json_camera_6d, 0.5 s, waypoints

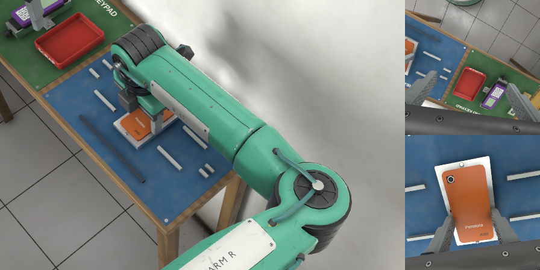R -114 -37 1042, -5 48 88, 69 65 -32, 57. L -327 -216 890, -6 49 87, -87 -44 19, 110. Camera 919, 6 -49 -87
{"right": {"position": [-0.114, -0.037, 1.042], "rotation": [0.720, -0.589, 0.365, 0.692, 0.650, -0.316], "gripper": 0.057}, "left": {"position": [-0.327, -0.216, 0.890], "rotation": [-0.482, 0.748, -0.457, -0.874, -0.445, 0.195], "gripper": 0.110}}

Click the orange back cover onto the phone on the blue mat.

{"right": {"position": [-0.114, -0.036, 1.042], "rotation": [0.716, -0.587, 0.377, 0.696, 0.643, -0.321], "gripper": 0.067}, "left": {"position": [-0.327, -0.216, 0.891], "rotation": [-0.482, 0.748, -0.457, -0.874, -0.445, 0.194], "gripper": 0.110}}
